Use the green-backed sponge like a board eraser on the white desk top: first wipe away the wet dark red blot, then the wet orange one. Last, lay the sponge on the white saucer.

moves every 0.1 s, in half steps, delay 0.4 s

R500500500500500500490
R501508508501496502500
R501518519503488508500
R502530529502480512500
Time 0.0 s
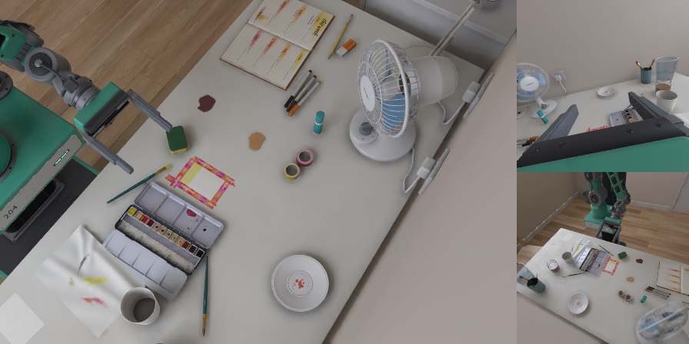C565 R442725370578527443442499419110e353636391

R502540535502474516500
R501546544502470518500
R499548545505468519500
R498546546506468521500e474492458
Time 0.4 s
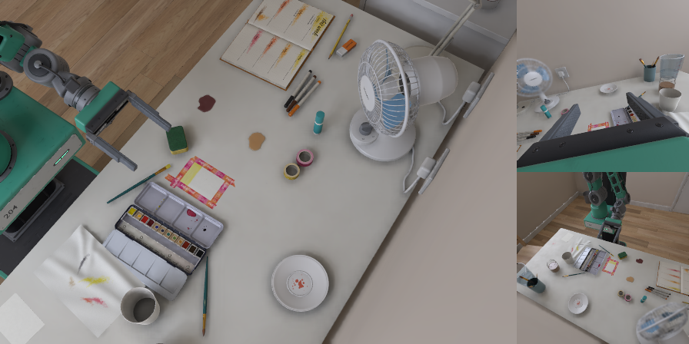C565 R443727373580530448446498416100e352636391

R498546546506468521500
R496544546506468521500
R495544544506468521500
R495542544506468521500
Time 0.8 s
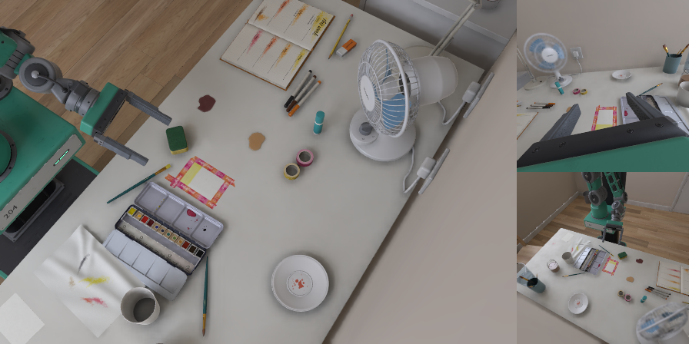C565 R443737382585542467466494406100e349634387

R492542543506468521500
R492540543506470521500
R492536541505472519500
R492530535504476518500
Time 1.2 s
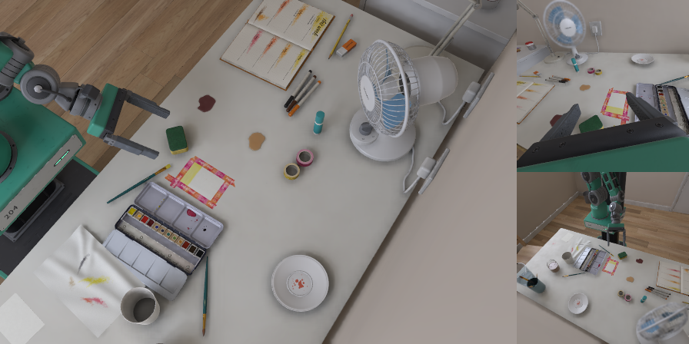C565 R442747391583555488490494401100e345633380

R494522524505482513500
R495514515503488509500
hold
R499502503
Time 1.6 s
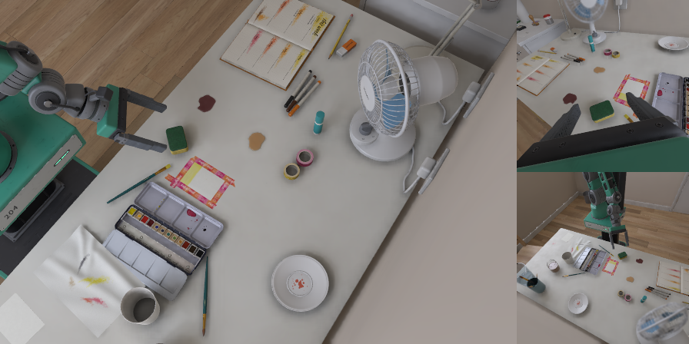C565 R441755400575566506511497401100e345631378

hold
hold
R502502499
R508520499
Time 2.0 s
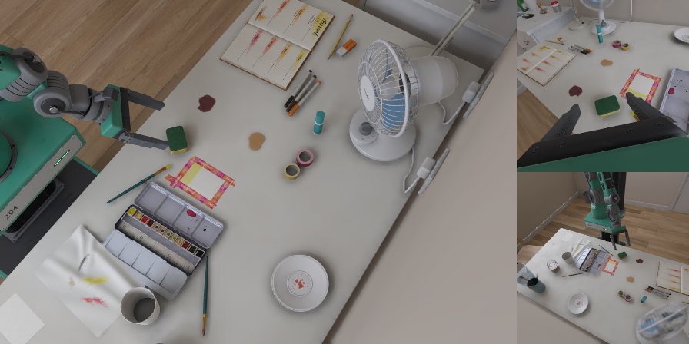C565 R440757403570570512518499402100e345631377

R516538498
R523554498
R523558498501502497500
R519554499
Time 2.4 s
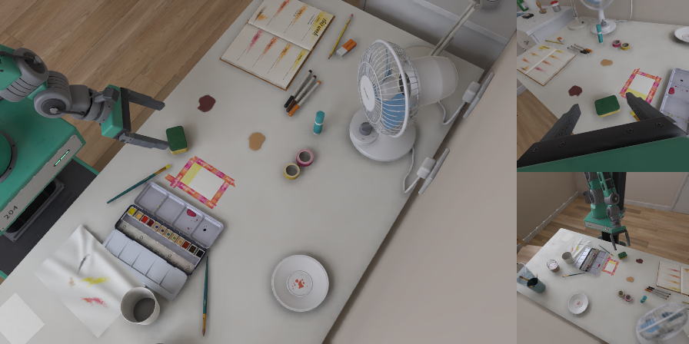C565 R441758403570570512518499402100e346631378

R511540500
R504524501
R502510499
hold
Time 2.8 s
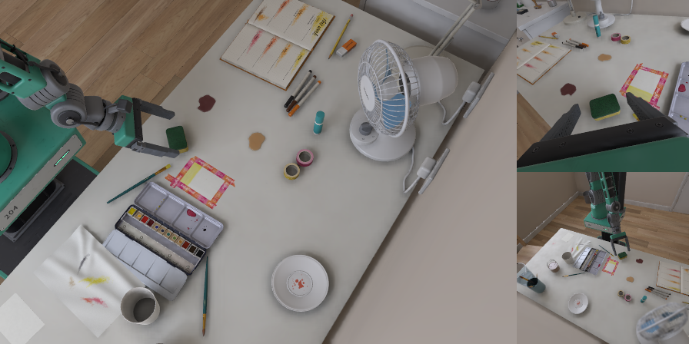C565 R445769402571570512517500402100e360635383

hold
hold
R500500500500500500460
R500500500500500500460
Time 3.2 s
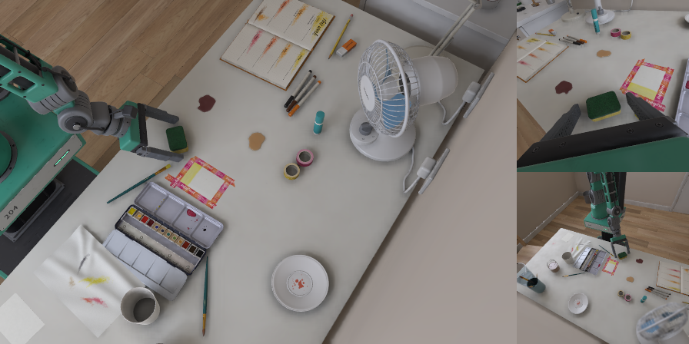C565 R446774402571569512517500402100e367639386

R500500500500500500460
hold
hold
R500500500500500500460
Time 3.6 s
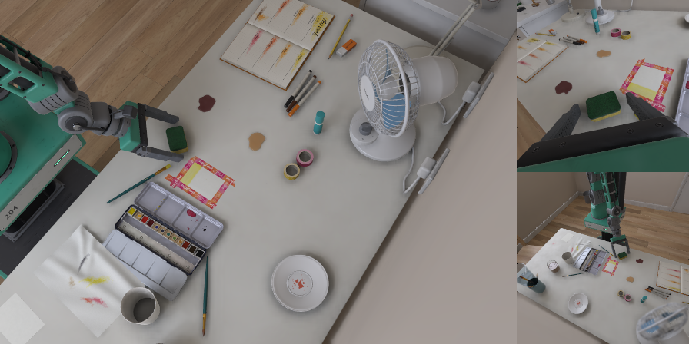C565 R446774402571569512517500402100e367639386

R500500500500500500460
R500500500500500500461
hold
hold
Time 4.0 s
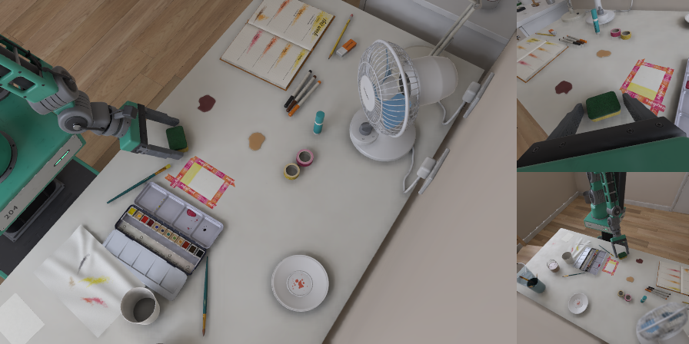C565 R446774402571569512517500402081e367639386

R500500500
hold
hold
hold
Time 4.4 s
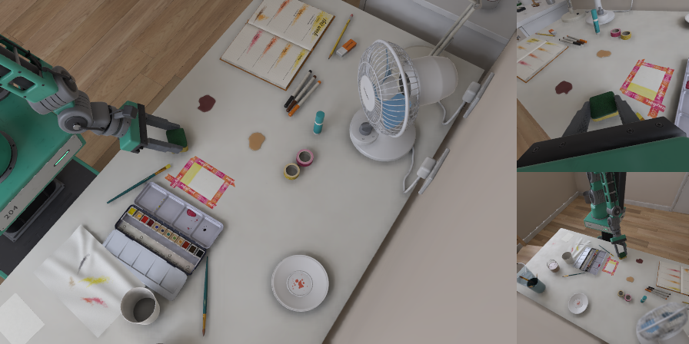C565 R446774402571569512517500402047e367639386

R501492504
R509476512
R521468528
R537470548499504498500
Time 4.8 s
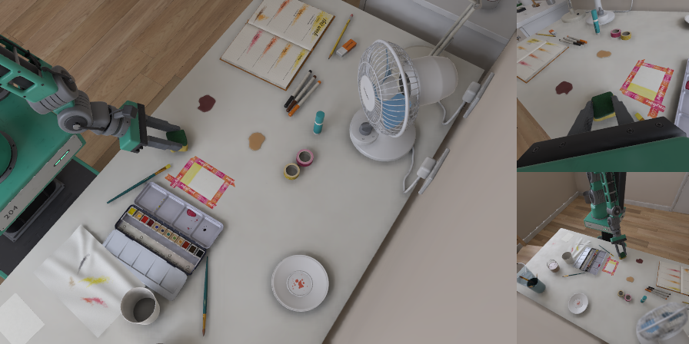C565 R446773403571569512517500402039e367639386

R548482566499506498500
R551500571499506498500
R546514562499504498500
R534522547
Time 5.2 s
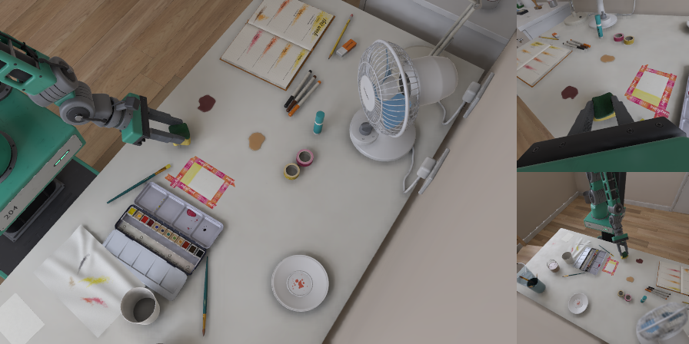C565 R449769407571569512517499401041e364637385

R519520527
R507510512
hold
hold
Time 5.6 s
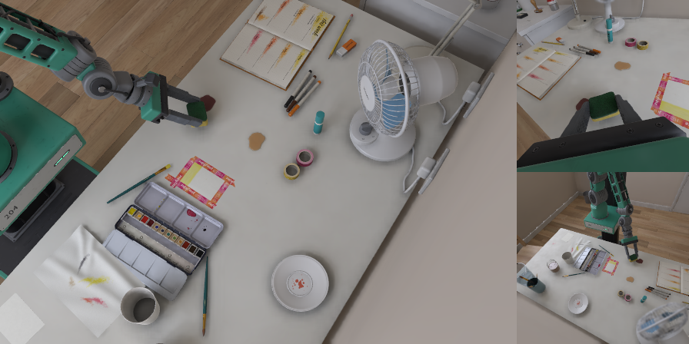C565 R460769420572568509513499401056e369641394

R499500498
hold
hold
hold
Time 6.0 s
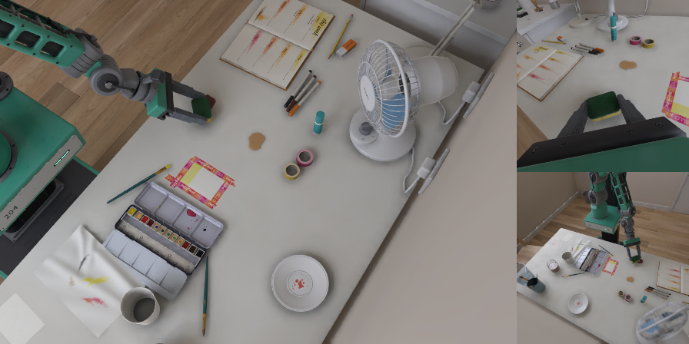C565 R461771423573568509513499401063e372644398

hold
R499512504
R500524511
R495520527
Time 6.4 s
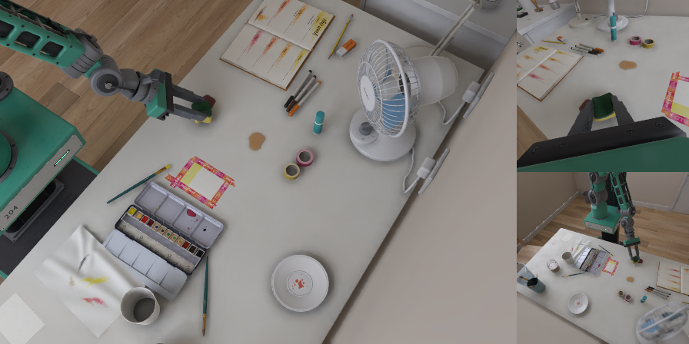C565 R461771423573568509513499401039e372644397

R491510544
R491504557
R492504560
R497504555
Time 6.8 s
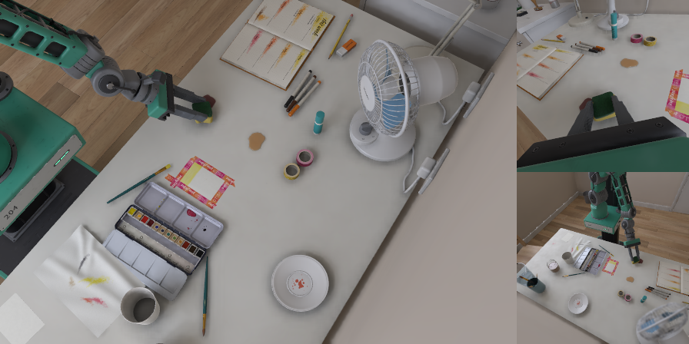C565 R461774424573568509513499401039e373645399

R505502547
R522502530
R536502510
R532502482
